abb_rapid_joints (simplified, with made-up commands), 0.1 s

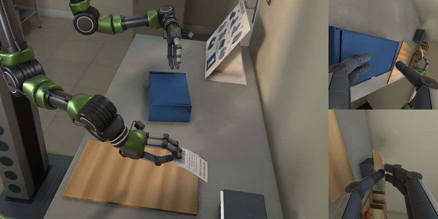R joints 32 4 99 22 -69 -35, 632 -432 146, 98 2 -18, 18 1 98, 0, tips 0 -5 145, 12 8 146, -12 8 147. L joints 7 9 94 82 -79 104, 587 76 156, 23 -67 -71, 23 -67 71, 50, tips 0 34 145, 12 -33 146, -12 -33 146. Torso joints 708. Base. Camera 642 -1070 757, -6 81 -59, 99 12 7
T_ROB_R: MoveAbsJ [32.1,3.7,98.9,22.0,-69.1,-35.0], v10, fine, tool0;
T_ROB_R: g_MoveTo 0.0;
T_ROB_R: Set_thumb [0.0,-4.8,144.6];
T_ROB_R: Set_index [11.5,8.1,146.5];
T_ROB_R: Set_middle [-11.5,7.7,146.7];
T_ROB_L: MoveAbsJ [6.8,9.2,93.6,82.4,-79.0,104.0], v10, fine, tool0;
T_ROB_L: g_MoveTo 49.5;
T_ROB_L: Set_thumb [0.0,33.7,145.2];
T_ROB_L: Set_index [11.5,-33.3,146.4];
T_ROB_L: Set_middle [-11.5,-32.6,146.3];
Set_torso [708.3];
Set_base [0.0,0.0,0.0];

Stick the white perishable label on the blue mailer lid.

T_ROB_R: MoveAbsJ [21.5,-4.6,108.9,17.1,-68.0,-26.4], v500, fine, tool0;
T_ROB_R: Set_thumb [0.0,3.1,141.3];
T_ROB_R: Set_index [11.5,-0.5,143.0];
T_ROB_R: Set_middle [-11.5,-0.8,142.7];
T_ROB_L: MoveAbsJ [6.8,9.2,93.5,82.4,-79.0,103.9], v10, fine, tool0;
T_ROB_L: g_MoveTo 49.2;
T_ROB_L: Set_thumb [0.0,33.8,145.1];
T_ROB_L: Set_middle [-11.5,-31.8,146.3];
Set_base [0.0,0.1,0.0];
